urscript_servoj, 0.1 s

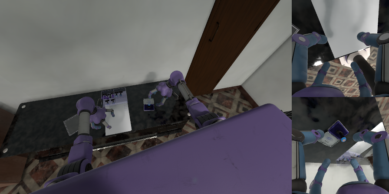R joints 19 16 62 74 -96 -61, 598 -299 143, 11 47 -88, 18 86 48, 107, tips 0 -69 179, 58 0 179, 0 58 179, -58 0 179. L joints 18 -6 63 37 -102 145, 554 148 96, -7 -18 -98, 38 -91 15, 112, tips 0 71 179, 60 0 179, 0 -60 179, -60 0 179. Camera 88 -24 998, 53 -19 -82, -33 -94 0
servoj([0.3254, 0.2855, 1.0765, 1.2877, -1.6716, -1.0724]) # right
rq_move(115) # right
set_thumb([0.000, -0.069, 0.179]) # right
set_index([0.058, 0.000, 0.179]) # right
set_middle([0.000, 0.058, 0.179]) # right
set_ring([-0.058, 0.000, 0.179]) # right
servoj([0.3133, -0.1047, 1.0940, 0.6397, -1.7738, 2.5302]) # left
rq_move(109) # left
set_thumb([0.000, 0.071, 0.179]) # left
set_index([0.060, 0.000, 0.179]) # left
set_middle([0.000, -0.060, 0.179]) # left
set_ring([-0.060, 0.000, 0.179]) # left

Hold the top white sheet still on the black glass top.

servoj([0.3203, 0.2810, 1.0042, 1.3410, -1.5847, -1.1581]) # right
rq_move(143) # right
set_thumb([0.000, -0.057, 0.179]) # right
set_index([0.046, 0.000, 0.179]) # right
set_middle([0.000, 0.046, 0.179]) # right
set_ring([-0.046, 0.000, 0.179]) # right
servoj([0.2966, -0.1024, 1.0471, 0.6410, -1.6854, 2.5448]) # left
rq_move(137) # left
set_thumb([0.000, 0.059, 0.179]) # left
set_index([0.047, 0.000, 0.179]) # left
set_middle([0.000, -0.047, 0.179]) # left
set_ring([-0.047, 0.000, 0.179]) # left
